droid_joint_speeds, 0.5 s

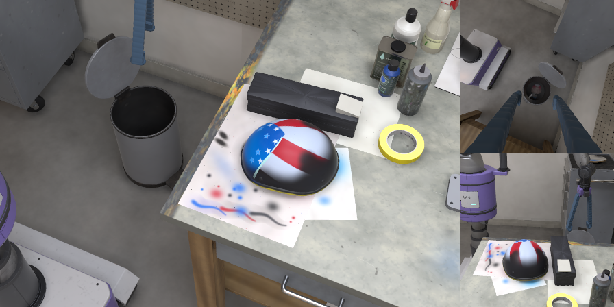R joints -78 60 91 17 32 46, 130 750 726, -16 0 -99, -28 96 5, 118. Torso joints 223. Camera 940 -399 2094, -23 52 -82, 92 40 0

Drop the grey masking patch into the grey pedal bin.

done
